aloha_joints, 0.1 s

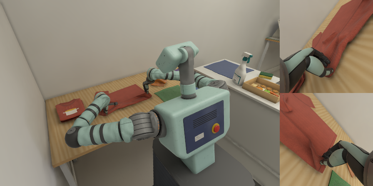R joints 82 41 -53 99 85 -110 102, 593 -73 832, -13 0 -99, 99 0 -13, 0, tips 12 30 106, 18 41 105, 4 42 107. L joints 53 72 -37 113 74 -76 65, 571 270 796, 0 0 -100, -99 17 0, 14, tips 13 -26 104, 18 -53 105, 4 -53 105. Torso joints 131. Base. Camera -327 466 1523, 74 -39 -55, -48 -87 -4
[0.920, 1.261, -0.651, 1.974, 1.296, -1.318, 1.128, 0.17, 0.013, -0.026, 0.104, 0.018, -0.053, 0.105, 0.004, -0.053, 0.105, 1.428, 0.724, -0.933, 1.723, 1.485, -1.926, 1.782, 0.00, 0.012, 0.030, 0.106, 0.018, 0.041, 0.105, 0.004, 0.042, 0.107, 0.131, 0.000, 0.000, 0.000]

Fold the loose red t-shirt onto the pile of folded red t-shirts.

[0.902, 1.279, -0.644, 1.997, 1.295, -1.311, 1.136, 0.18, 0.013, -0.026, 0.104, 0.018, -0.052, 0.105, 0.004, -0.053, 0.105, 1.436, 0.698, -0.929, 1.640, 1.509, -1.911, 1.725, 0.00, 0.017, 0.068, 0.085, 0.015, 0.018, 0.091, 0.004, 0.027, 0.098, 0.131, 0.000, 0.000, 0.000]
